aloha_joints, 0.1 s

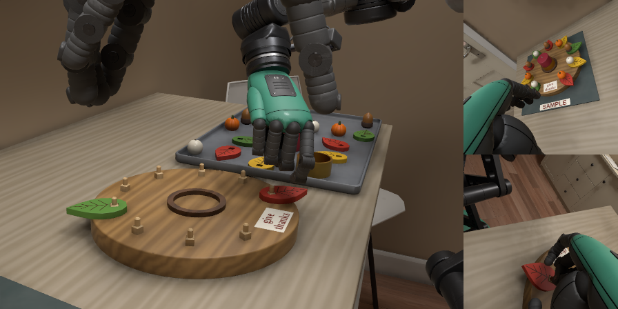R joints 79 56 -84 115 107 -64 -58, 374 -88 45, 1 -1 -100, -33 94 -1, 31, tips 16 15 107, 16 78 108, 6 44 67, -10 42 57, -22 41 53. L joints 58 78 -29 132 71 -87 47, 441 270 232, 0 0 -100, -100 0 0, 96, tips 15 12 123, 21 -106 124, 4 -106 125, -13 -107 122, -28 -104 102. Torso joints 234. Base. Camera 416 530 282, 4 -95 -32, -100 -7 6
[1.009, 1.358, -0.501, 2.301, 1.238, -1.514, 0.817, 1.00, 0.015, 0.012, 0.123, 0.021, -0.106, 0.124, 0.004, -0.106, 0.125, -0.013, -0.107, 0.122, -0.028, -0.104, 0.102, 1.382, 0.972, -1.471, 2.007, 1.860, -1.114, -1.017, 0.32, 0.016, 0.015, 0.107, 0.016, 0.078, 0.108, 0.006, 0.044, 0.067, -0.010, 0.042, 0.057, -0.022, 0.041, 0.053, 0.234, 0.000, 0.000, 0.000]

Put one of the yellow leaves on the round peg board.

[1.009, 1.359, -0.501, 2.301, 1.238, -1.514, 0.817, 1.00, 0.015, 0.012, 0.123, 0.021, -0.106, 0.124, 0.004, -0.106, 0.125, -0.013, -0.107, 0.122, -0.028, -0.104, 0.102, 1.345, 1.179, -1.445, 2.132, 1.880, -1.087, -1.016, 0.33, 0.016, 0.016, 0.107, 0.016, 0.079, 0.108, 0.006, 0.044, 0.072, -0.010, 0.041, 0.063, -0.021, 0.039, 0.057, 0.234, 0.000, 0.000, 0.000]
